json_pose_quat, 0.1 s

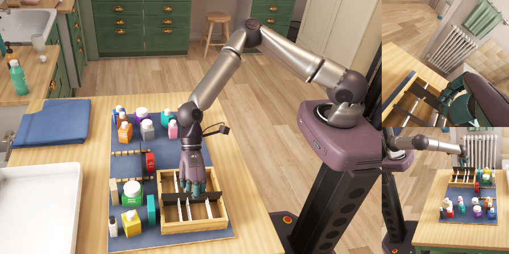R 540 135 114, 0 4 -100, 4 100 4, 0, tips 15 38 123, 24 53 125, 6 53 125, -10 43 56, -22 42 51. Base. Camera 707 745 872, -17 -76 -63, -98 17 6
{"arm": {"position": [0.540, 0.135, 0.114], "rotation": [0.001, 0.018, 1.000, 0.021], "gripper": 0.000, "thumb": [0.015, 0.038, 0.123], "index": [0.024, 0.053, 0.125], "middle": [0.006, 0.053, 0.125], "ring": [-0.010, 0.043, 0.056], "little": [-0.022, 0.042, 0.051]}, "base": [0.000, 0.000, 0.000]}

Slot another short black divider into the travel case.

{"arm": {"position": [0.538, 0.135, 0.106], "rotation": [0.000, 0.016, 1.000, 0.022], "thumb": [0.015, 0.047, 0.120], "index": [0.023, 0.049, 0.124], "middle": [0.006, 0.049, 0.123], "ring": [-0.011, 0.043, 0.056], "little": [-0.021, 0.041, 0.051]}}
